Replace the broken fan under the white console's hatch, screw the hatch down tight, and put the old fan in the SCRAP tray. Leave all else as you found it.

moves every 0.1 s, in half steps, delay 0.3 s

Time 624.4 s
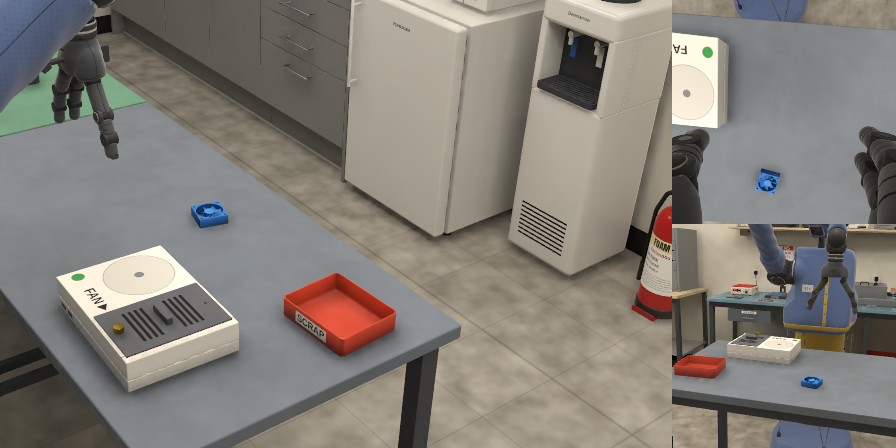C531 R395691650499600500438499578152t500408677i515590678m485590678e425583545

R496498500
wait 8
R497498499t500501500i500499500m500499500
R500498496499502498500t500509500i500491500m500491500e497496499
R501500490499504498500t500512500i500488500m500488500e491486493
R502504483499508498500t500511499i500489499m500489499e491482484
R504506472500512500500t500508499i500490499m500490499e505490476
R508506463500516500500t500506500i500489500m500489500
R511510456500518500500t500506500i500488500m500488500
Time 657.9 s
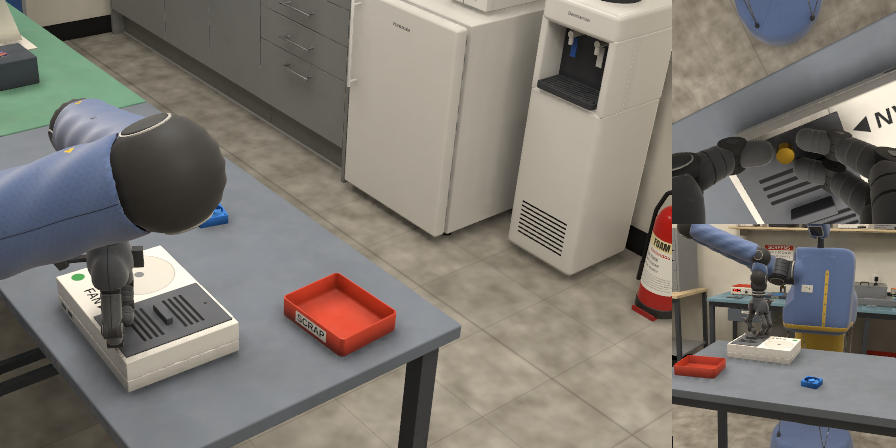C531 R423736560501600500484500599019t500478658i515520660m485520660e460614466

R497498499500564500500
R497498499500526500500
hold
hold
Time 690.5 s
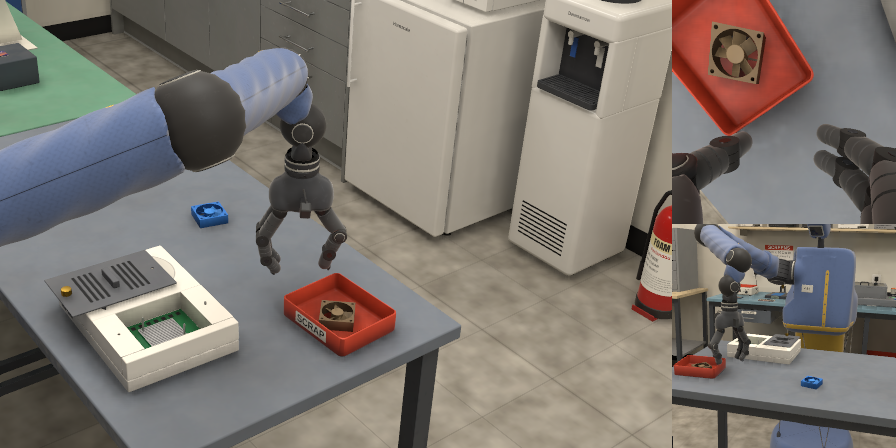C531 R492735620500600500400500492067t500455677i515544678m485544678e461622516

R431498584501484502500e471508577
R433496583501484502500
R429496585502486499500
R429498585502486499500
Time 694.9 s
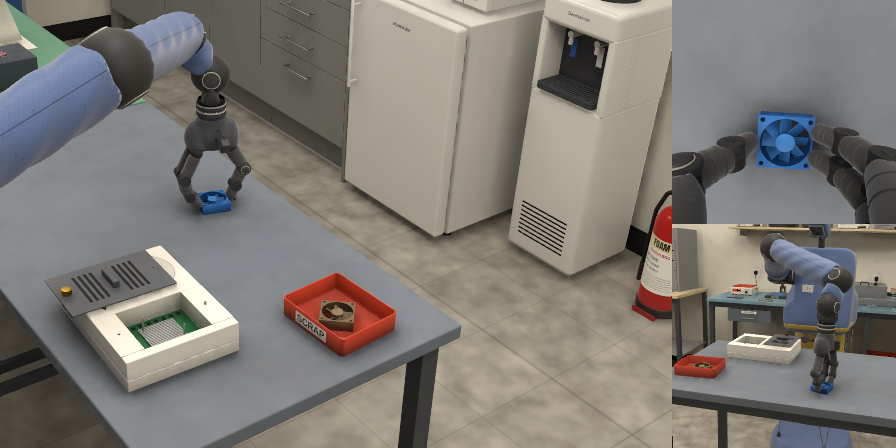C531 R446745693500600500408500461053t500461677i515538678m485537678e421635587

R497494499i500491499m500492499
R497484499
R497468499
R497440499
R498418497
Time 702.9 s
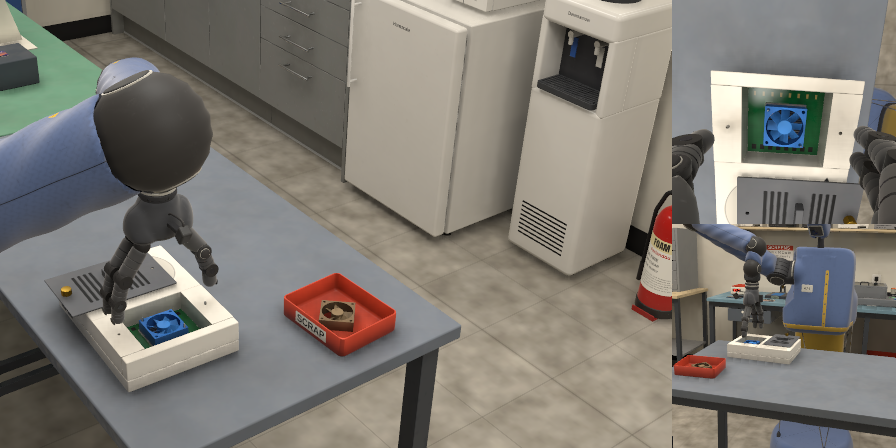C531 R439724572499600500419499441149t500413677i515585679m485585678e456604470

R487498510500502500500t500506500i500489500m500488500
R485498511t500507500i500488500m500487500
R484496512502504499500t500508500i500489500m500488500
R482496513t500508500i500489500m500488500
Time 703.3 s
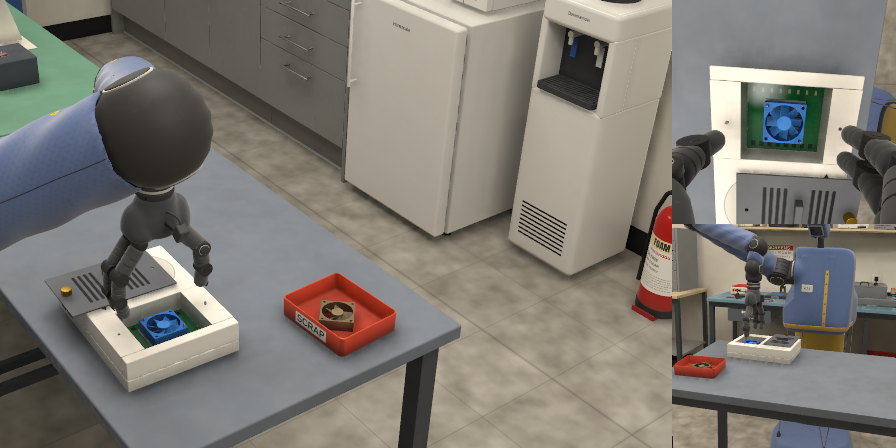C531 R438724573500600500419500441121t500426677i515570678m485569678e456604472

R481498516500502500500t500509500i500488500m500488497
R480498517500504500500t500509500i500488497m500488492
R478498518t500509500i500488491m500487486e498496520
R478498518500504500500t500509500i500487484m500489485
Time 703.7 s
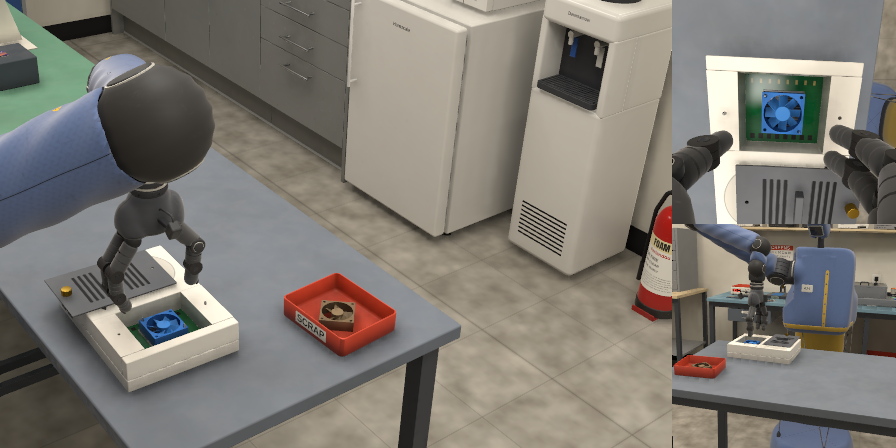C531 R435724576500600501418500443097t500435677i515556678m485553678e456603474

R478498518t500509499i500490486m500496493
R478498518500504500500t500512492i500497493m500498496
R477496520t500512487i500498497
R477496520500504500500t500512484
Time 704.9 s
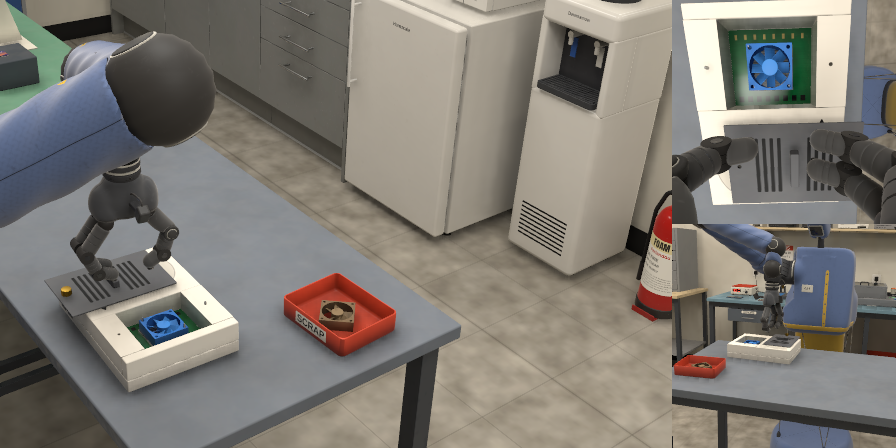C531 R423724587500600500414500449047t500463662i515533660m485533660e455601490

R480498517m500501500
R481500516500504500500
R483500515
R483500515502502499500
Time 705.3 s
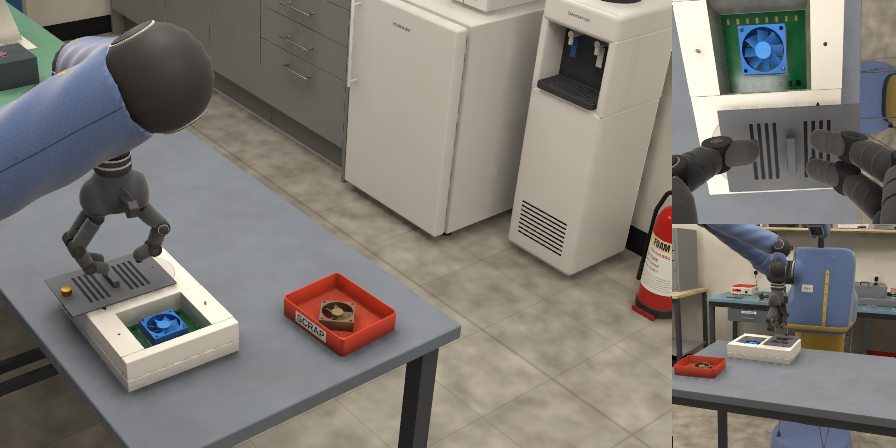C531 R418724591500600500412500452045t500465659i515533660m485533660e454600496

R484502512502502499500
R486504508
R489504509500502500500
R489504509
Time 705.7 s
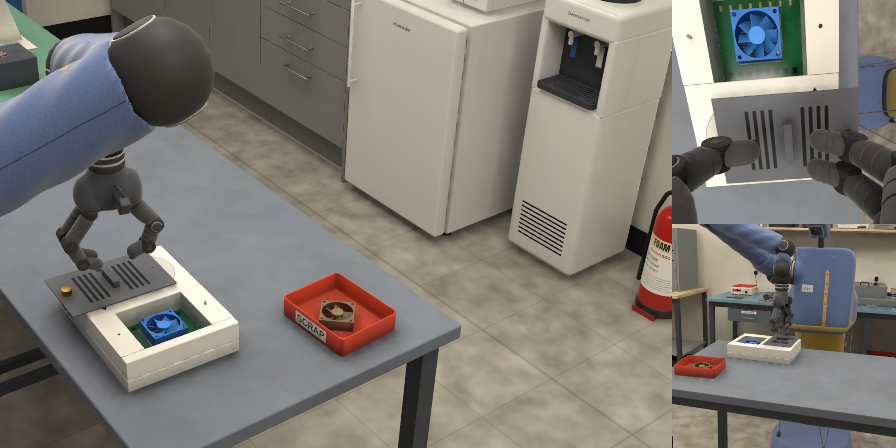C531 R415724594500600500411500453045t500465658i515533660m485533660e454600500

R490506506e500502507
R493506504
R496504500
R496504500
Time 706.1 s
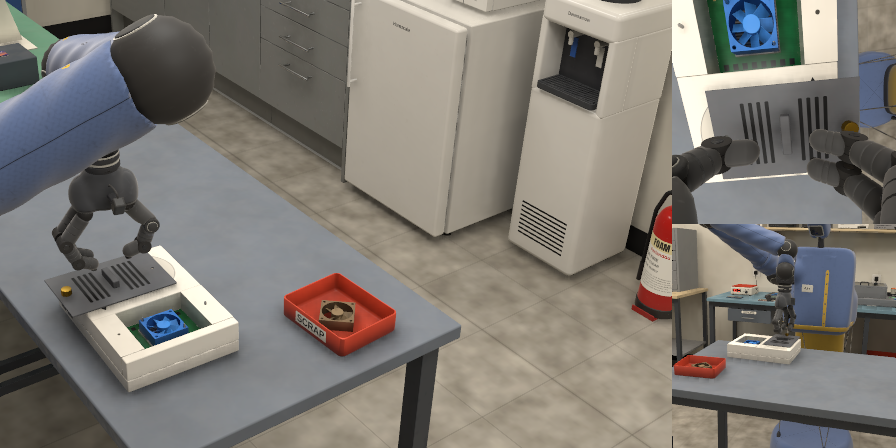C531 R413726596500600500411500455045t500465658i515533660m485534660e454601503

hold
R498502501
hold
hold
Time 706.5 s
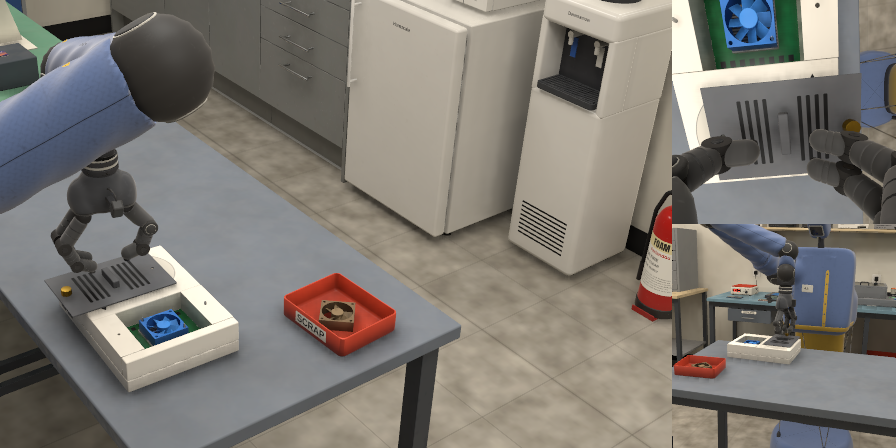C531 R412727596500600500411500455045t500465658i515533660m485534660e454601504

hold
R496500500t500510500i500492500m500491500
R496504500500502500500t500502500i500499500m500499500
R495510499t500503499i500498499m500498499
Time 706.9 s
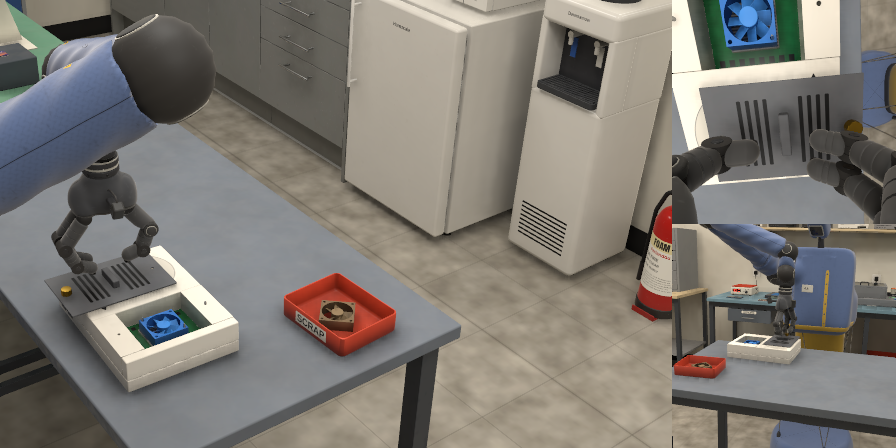C531 R413728596500600500411500455045t500465658i515533660m485534660e454601504

R495514499t500503500i500495500m500495500
R497518499t500503500i500496500m500495500
R498516501t500503501i500496501m500495500
R497512499t500503500i500496500m500495500
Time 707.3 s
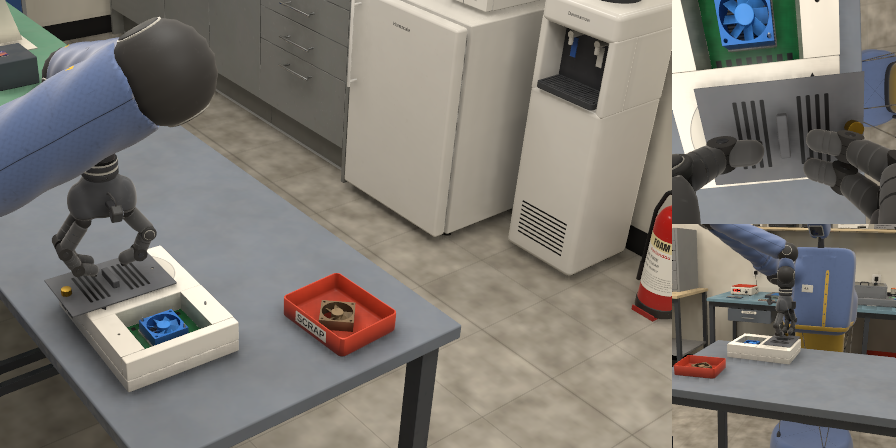C531 R412730596500600500410500455038t500470658i515530659m485530660e454602504

R496508500i500495500
R496506500t500503500
R497506499t500499500i500499500
R498504501t500502499i500498499m500497499
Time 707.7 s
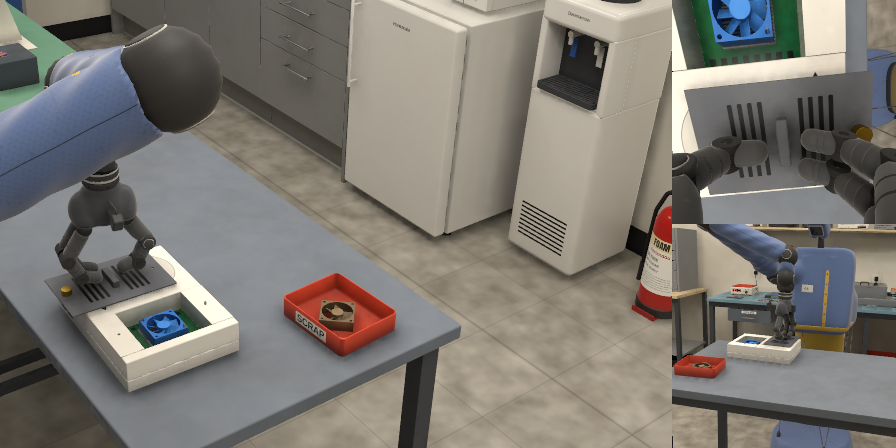C531 R412733596500600500410500455027t500474659i515524660m485523660e455605506

R498502501t500500499i500499500m500499500
Rt500503499i500498500m500498499
Rt500501501i500501501m500501501
hold
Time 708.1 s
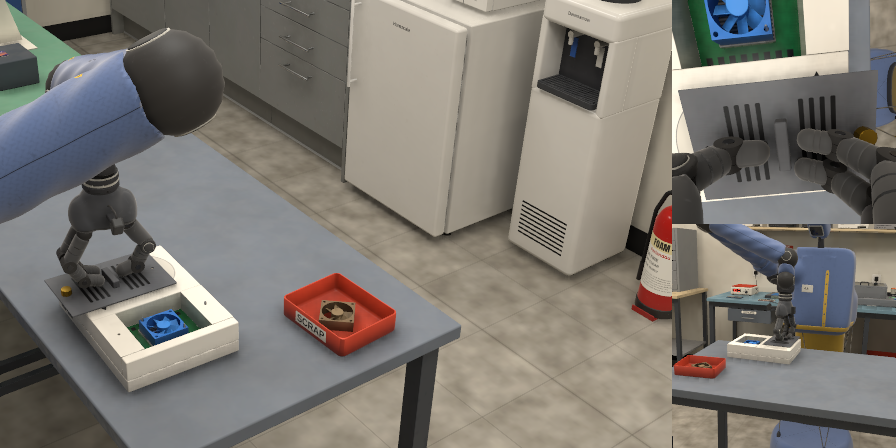C531 R412735596500600500410500455023t500476658i515521659m485521660e456606506

hold
Rt500504500i500496500m500496500
Rt500505500i500495500m500494500
Rt500505500i500495500
Rt500504500i500495500m500494500
Rt500498500i500495500m500499499
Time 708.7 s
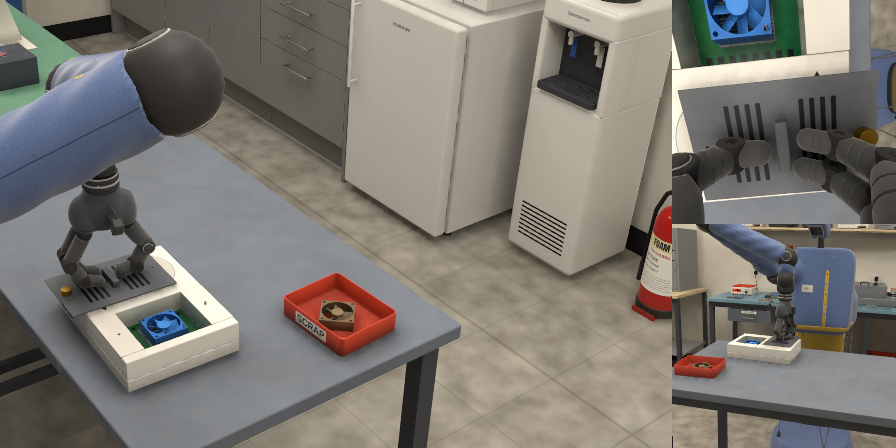C531 R412735596500600500410500455020t500478659i515521660m485520661e456606506

Ri500495500m500500499
Ri500495500
Ri500495500
Rt500502500i500500499
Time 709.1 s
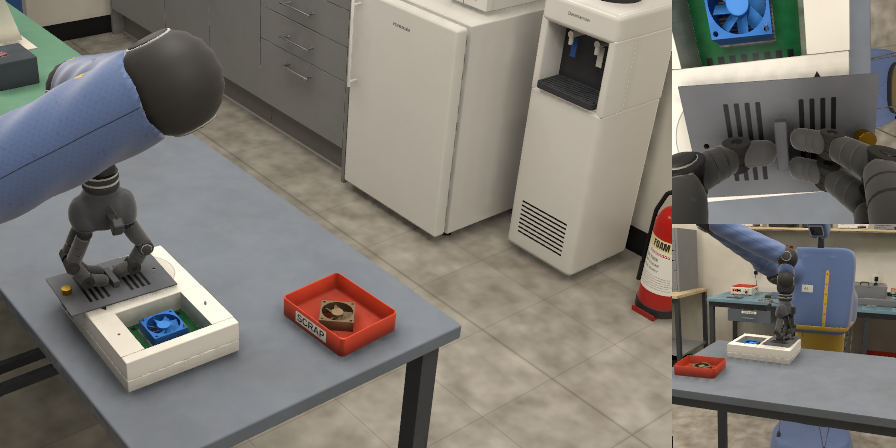C531 R412735596500600500410500455011t500482659i515514660m485516661e456606506

Rt500504498i500499498m500498499
Rt500507497i500497498m500496498
Rt500507496i500495497m500494497
R496496500t500506497m500495498
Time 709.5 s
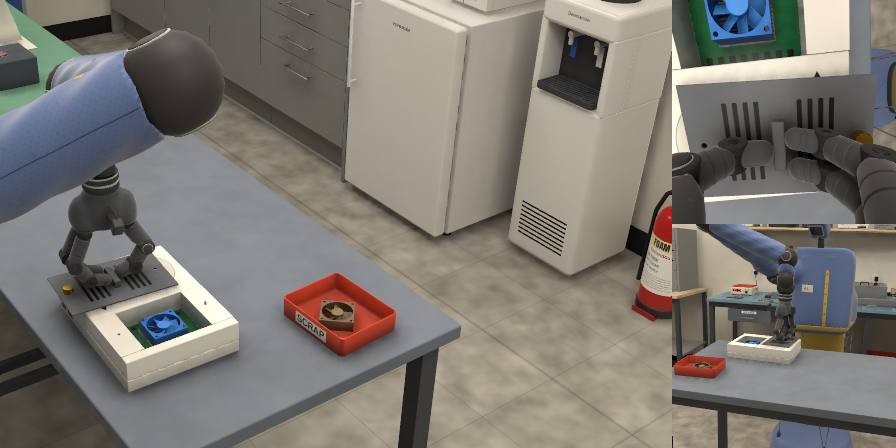C531 R412735596500600500410500455011t500479659i515510660m485516660e456606506

R496488500i500494497m500495498
R499478498t500506498i500495498
R514474487500498500500e499488470
R530476473e502492452
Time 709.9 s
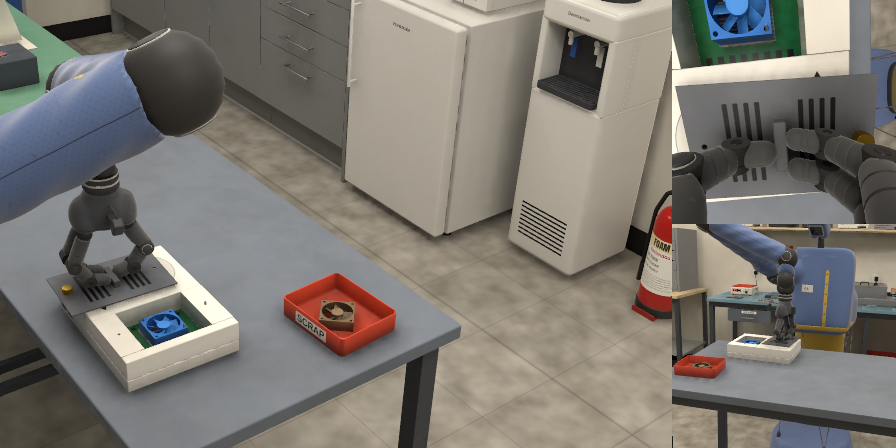C531 R412735596500600500410500455008t500482658i515510659m485514659e456606506

R552486454500498500500e510502429
R569494439500496500500e514512413
R570498438500496500500e514516413
R563498445498496501500e510514422
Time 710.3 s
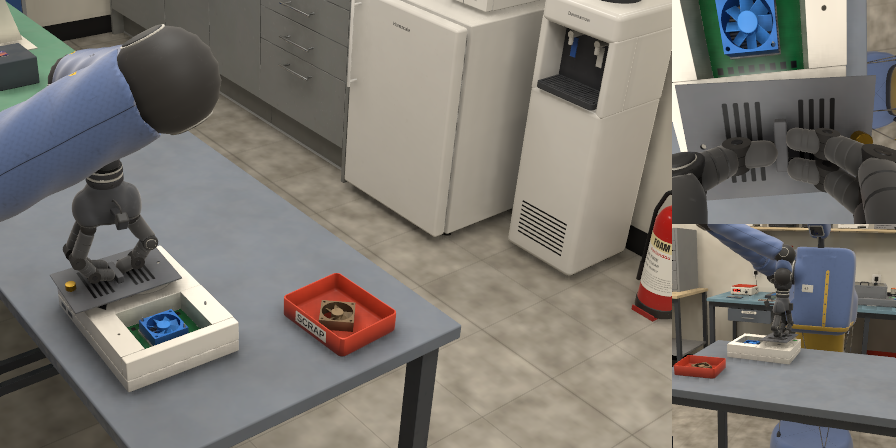C531 R416731593500600500411500455008t500482658i515511660m485514659e456604500

R544496460
R525496476499498498500
R510496489
hold
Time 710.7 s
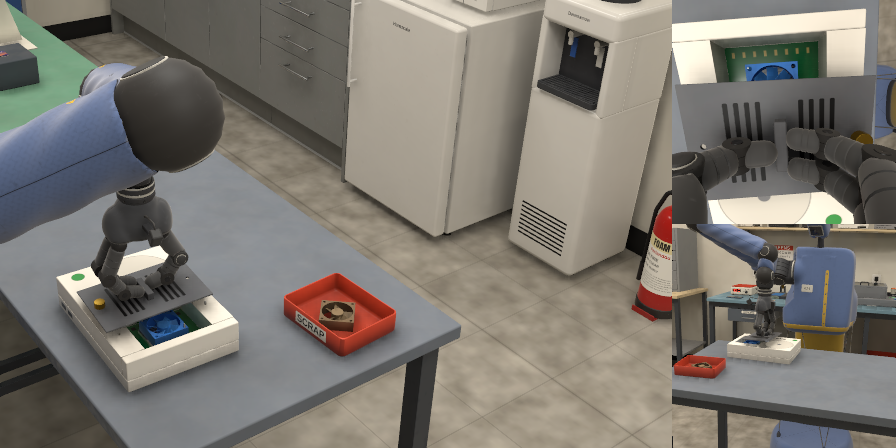C531 R431730581499600501412499452008t500482658i515511660m485514659e458606482

hold
R497496502499500498500
R497498499
R504500491497500499500
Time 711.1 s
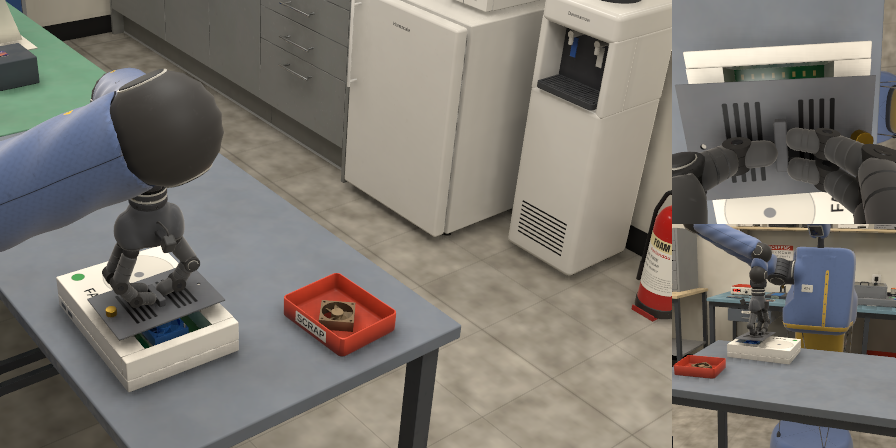C531 R434730577499600500413499451008t500482658i515511660m485514659e458607478

R509504481495500503500
R513508479495500503500
R512510481494498501500
R506510490
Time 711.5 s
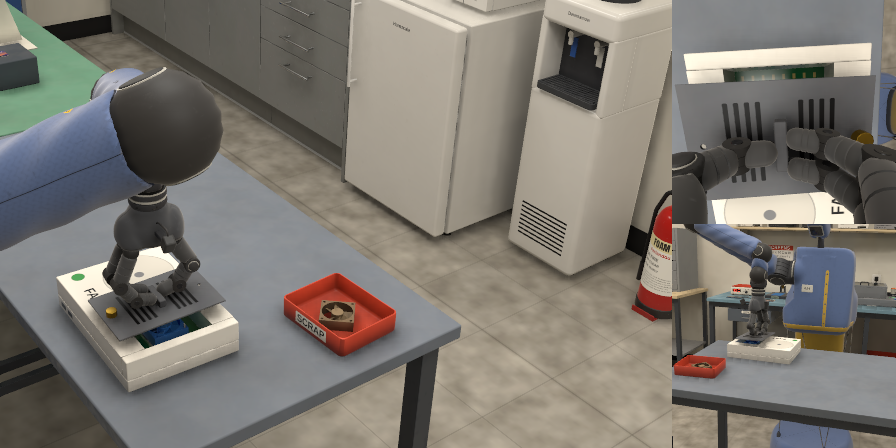C531 R435731577500600499413500451008t500482658i515511660m485514659e458606478

R499506498
hold
hold
R497496499
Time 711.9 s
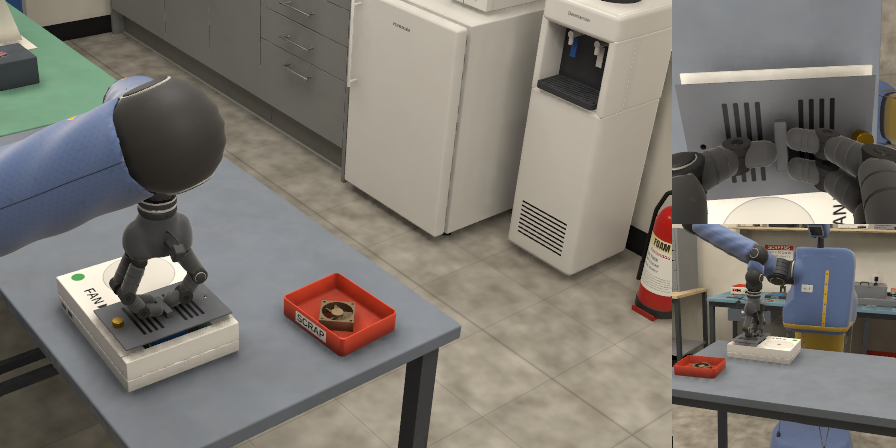C531 R438733573498600496413496451008t500482658i515511660m485514659e459608477

hold
hold
R497500502501502502500
hold
R497502499
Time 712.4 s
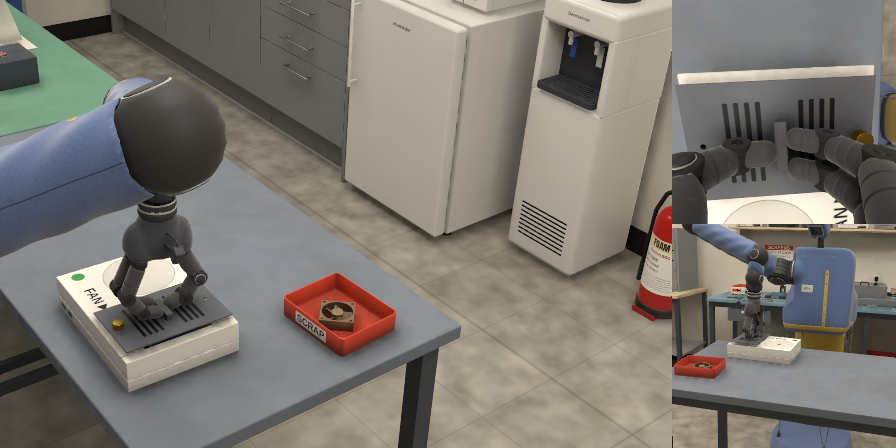C531 R438734573498600496413496451008t500482658i515511660m485514659e459609477

R497502499
R497502499
R497502499
R497504499500498500500
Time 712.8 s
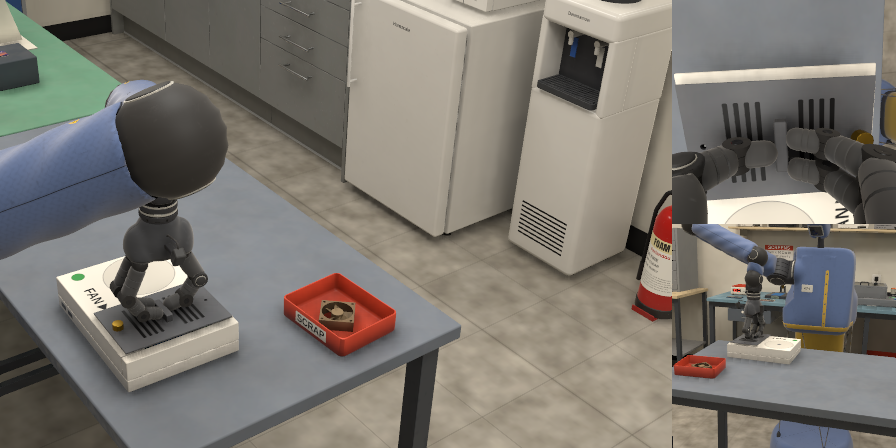C531 R438735573497600496413496451008t500482658i515511660m485514659e460609477

R496504500
R496502500
hold
hold
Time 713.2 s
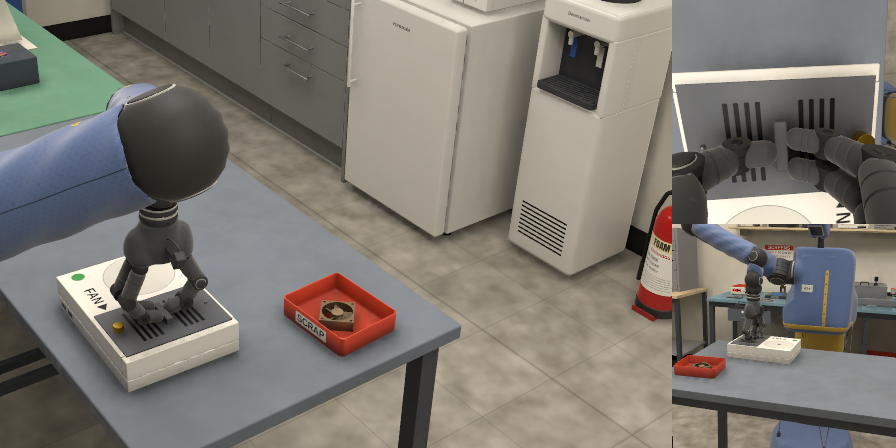C531 R438736573497600496413496451008t500483658i515511660m485514659e460610477

R497498499t500503499i500497499m500497499
Rt500500501i500499500m500499500
R497496499502500499500t500498500i500501500m500502500e499498494
R496494500503500498500t500497500i500503500m500503500
R496486500505500497500t500496500i500504500m500504500
R496476500505498497500t500495500i500509500m500505500
R495468499503492498500t500497500
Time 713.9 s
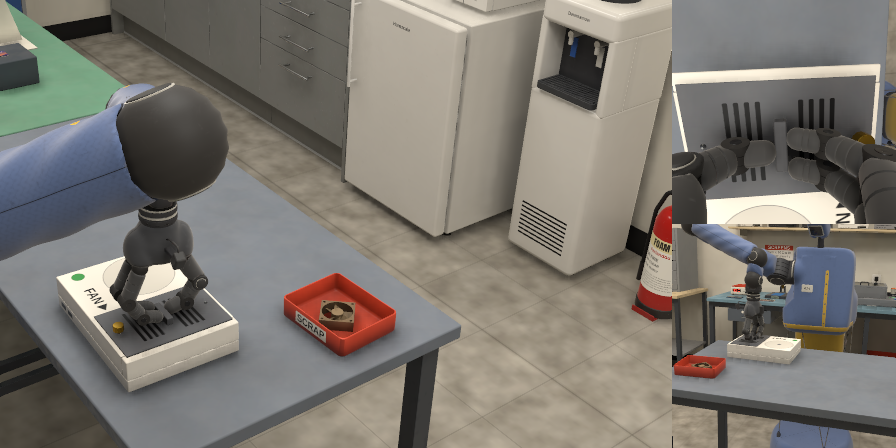C531 R438736572498600497413497450011t500481659i515512660m485516660e460610476

R494466497502480499500t500499500m500503500
R490476494500456500500
R485490490499432498500t500501500e491488493
R481498488499416498500e493488492
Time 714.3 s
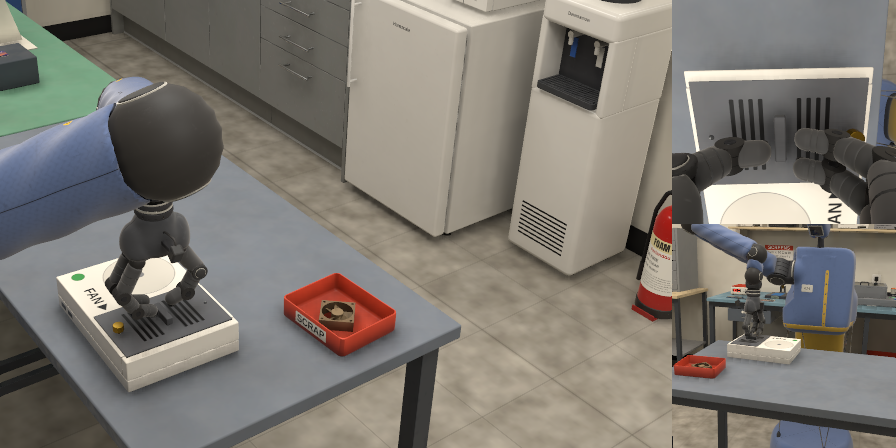C531 R437731572499600500415500447021t500476659i515520660m485520660e459608473

R481498488498408501500e495492491
R481496488498404501500e496492489
R480496486500406500500e496494489
R480496486500406500500e496494486
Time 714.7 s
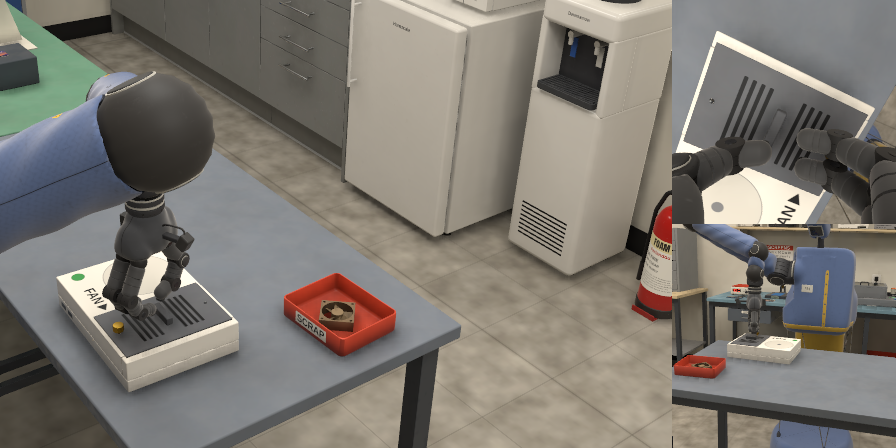C531 R435729570500600500454500411022t500477659i515521660m485521660e457605471

R480498486498404501500e497496490
R480498486498404501500e496496489
R481498488500404500500e495494487
R481498488500406500500e496496486
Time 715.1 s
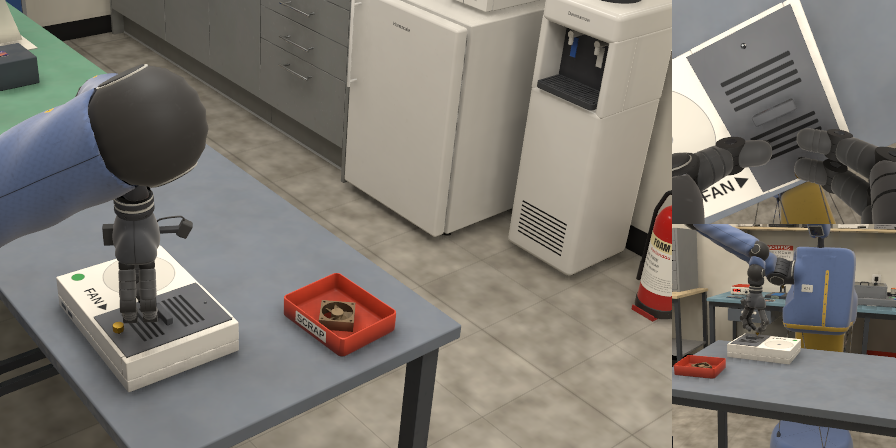C531 R431729567500600500523500403022t500477659i515521660m485521660e455602470

R480498486498404501500e498498489
R480496486498404501500e497498488
R480496486498406501500
R481498488500416500500e514530480
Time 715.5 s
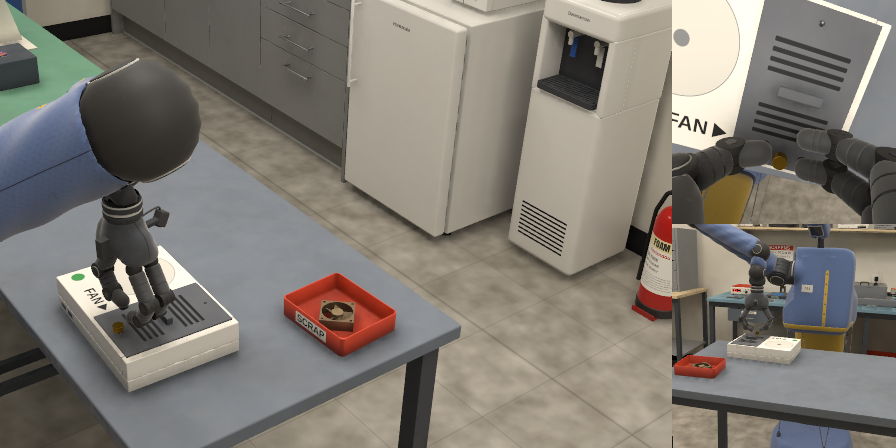C531 R428729564501600500581500441022t500477659i515521660m485521660e454600468

R483498491501426502500e518536480
R489498493498446501500
R493498495498466501500
R493498500500484500500
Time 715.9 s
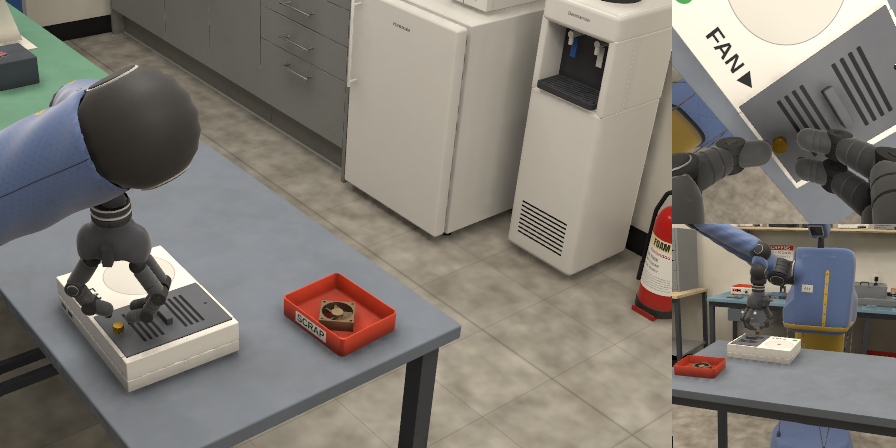C531 R424729561501600500600499504022t500477659i515521660m485521660e454601466

hold
hold
hold
R498500501500494500500t500501500i500499500m500499500
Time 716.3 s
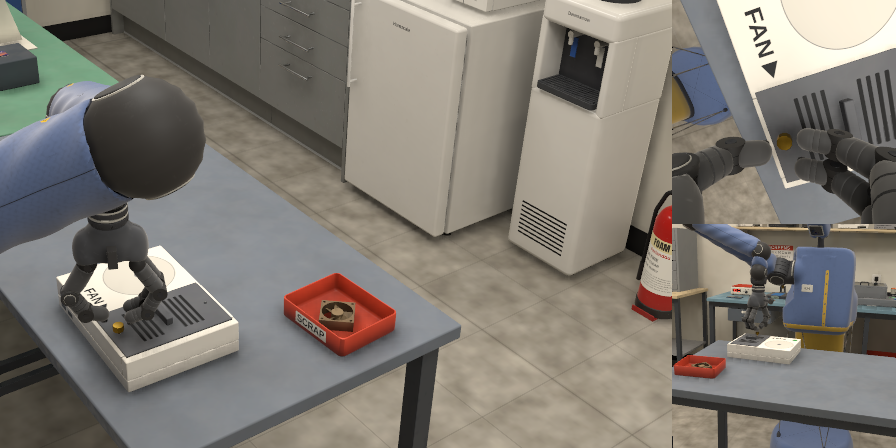C531 R423729560500600500597500526022t500477659i515521660m485521660e455603465

R496504500500486500500t500503499i500497499m500498500
R494510501500482500500t500501499i500499499m500499500
R494514501499482498500t500503499i500497499m500498499
R496520500499488498500t500500501i500501500m500499500
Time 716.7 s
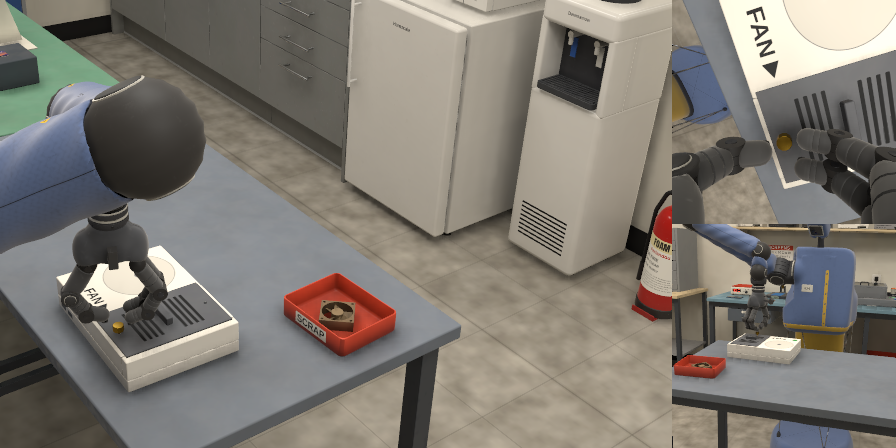C531 R423730560500600500596500529021t500478659i515521660m485521660e455603465

R497524499500494500500i500501501
R497520499m500500501
R497512499
R496506500
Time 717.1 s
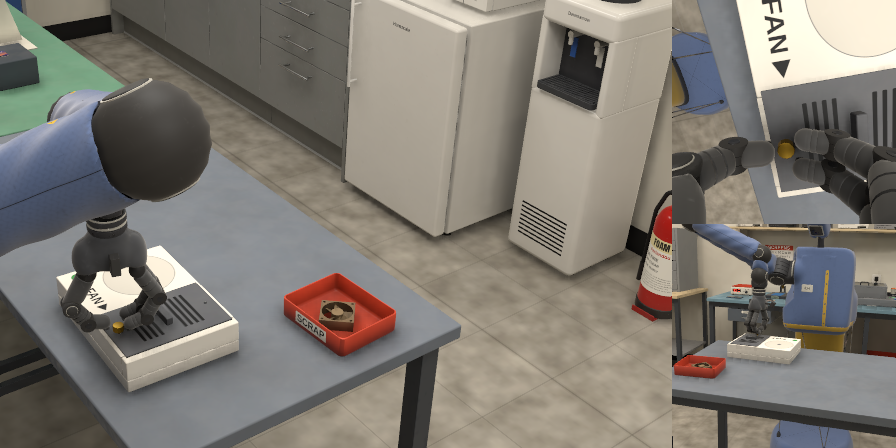C531 R423734560500600500592500539017t500480658i515519660m485519659e457605467

Re499500498
hold
hold
R497498499t500504500i500496500m500496500
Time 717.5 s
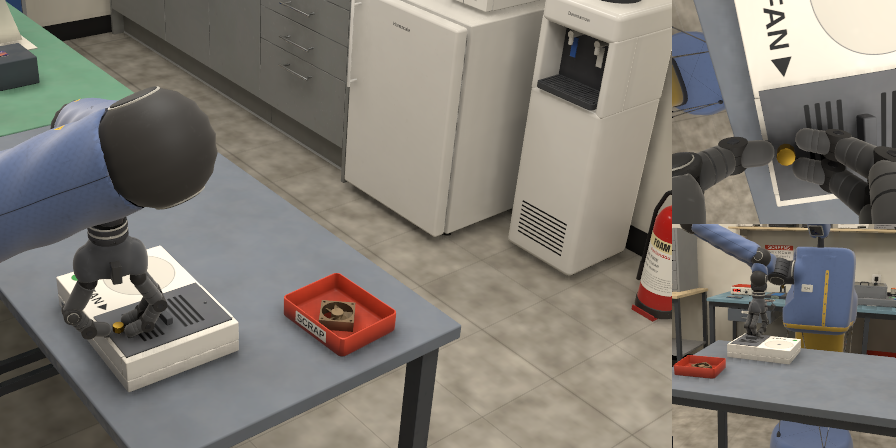C531 R423736560500600500592500539018t500479659i515520660m485520660e458607468

R497496499t500505500i500495500m500495500
R497494499500502500500i500495500m500495500
Rt500504500i500495500m500495500
R498496501500502500500t500498500i500495500m500495500
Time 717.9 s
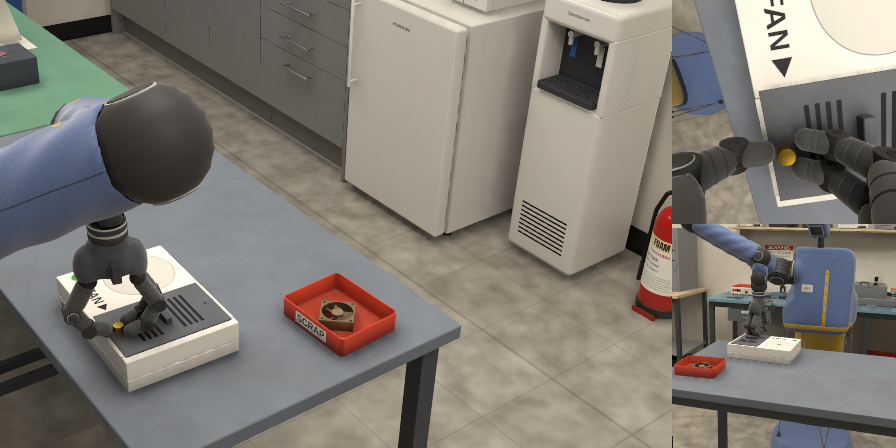C531 R423736560500600500592500539014t500481659i515518660m485518660e457606468

Ri500495500m500500499
R498498501500506500500i500495500m500501499
R496498500500510500500i500495500
R496498500499520498500t500503498i500499499m500497499
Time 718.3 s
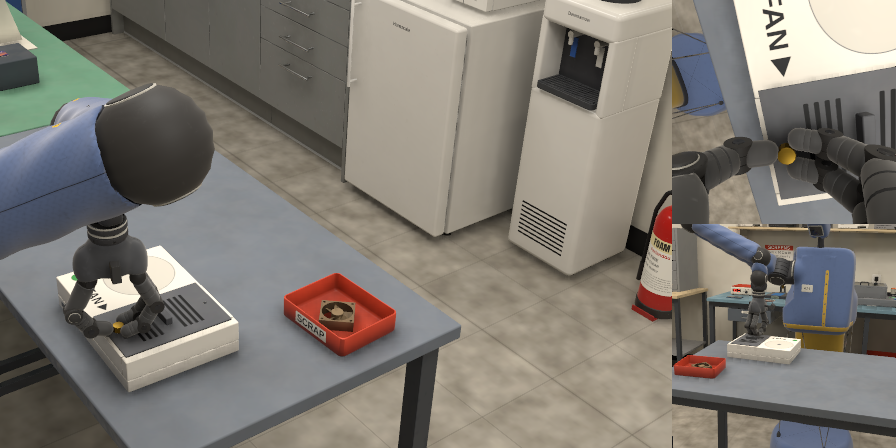C531 R423736560500600500592500538008t500482659i515512660m485513661e457606467

R496498500499536498500t500505498m500495499
R498498501500562500500t500505498i500499498e501508495
R498498501500586500500t500504498i500498498m500495498
R498496501500596500500t500505498i500497498m500495498e503510494
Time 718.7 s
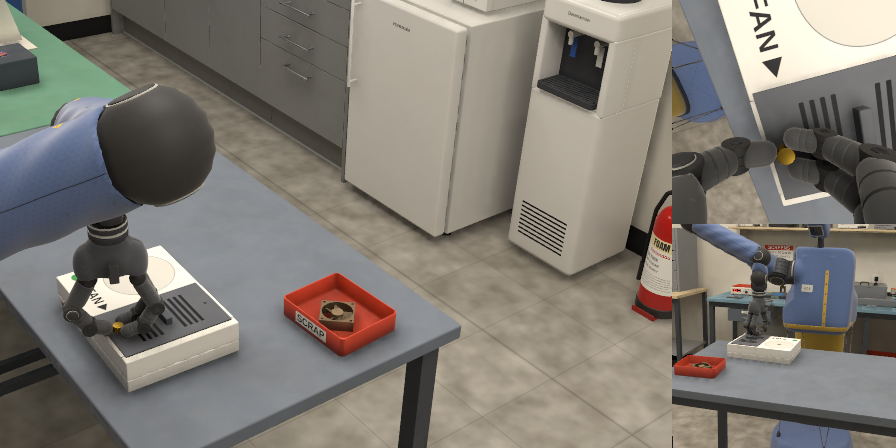C531 R423736560500600500596500527007t500482658i515509660m485514660e457606468

R498496501502598499500
R497496499502600499500t500506497i500496498m500494497e504510491
R497498499500598500500
R497498499500598500500t500507497i500495498m500493497e503508494
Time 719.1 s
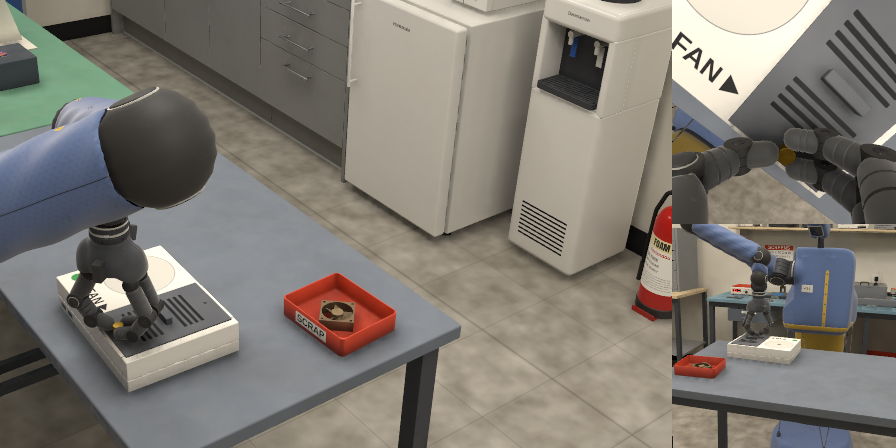C531 R423736561500600500594500465004t500484658i515509659m485512660e458607468

R497496499499598498500
R497496499499600498500
R497498499502600499500e503510489
R496498498502598499500
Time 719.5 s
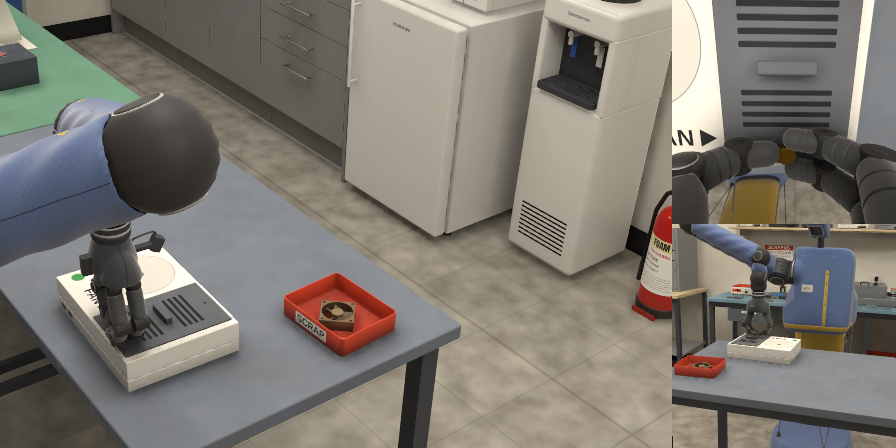C531 R423736561499600500546500411003t500484658i515508659m485512660e458609467

R496496498499596498500
R496498498499598498500e505510493
R495498499500598500500
R495496499500598500500e503508489
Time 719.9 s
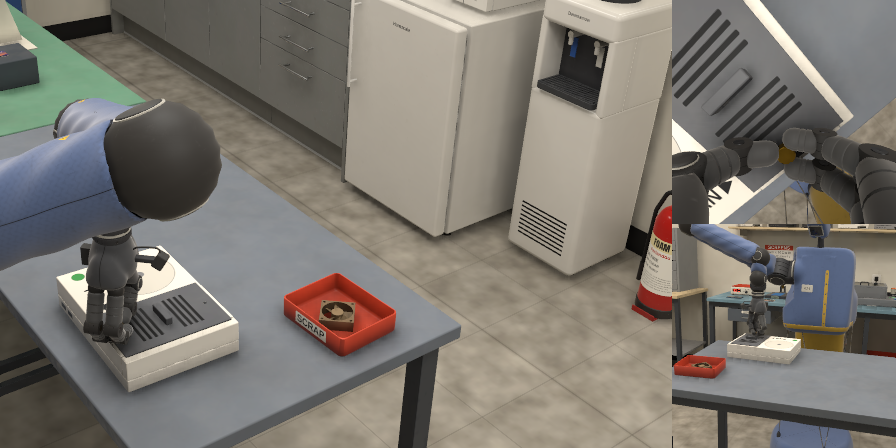C531 R424736561500600500475500403003t500484658i515508659m485511660e459610466

R495498499500598500500
R495498499501596497500e503508494
R495496499501594497500i500497499
R495496499499594498500e503508494
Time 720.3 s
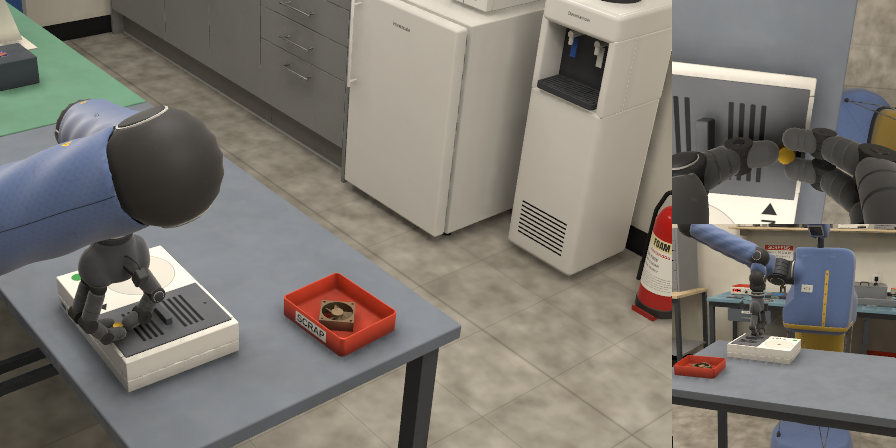C531 R424736560499600500416499445003t500484658i515508659m485511660e459611466

R495498499500594500500
R493498500500594500500e503506494
R493498500500594500500
R494498501499594498500e503506498
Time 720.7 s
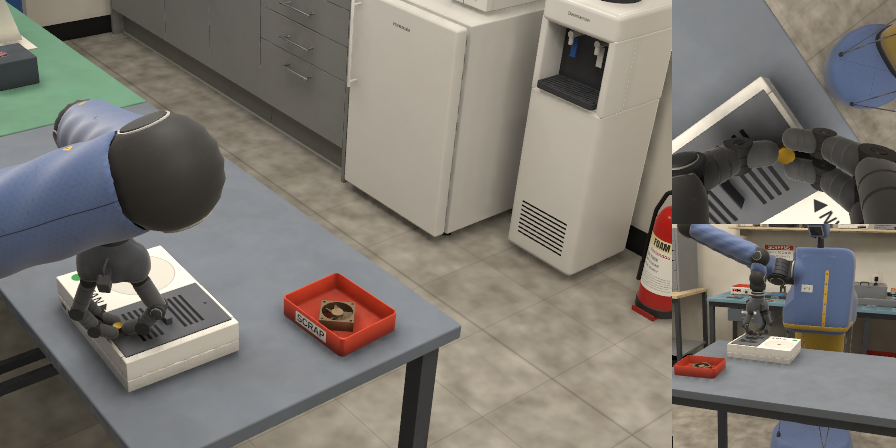C531 R424736560500600500401500512003t500484659i515508660m485511660e460613465

R494498501501592497500
R494496501501592497500e502508496
R494496501500594500500
R494498501500594500500e502506496
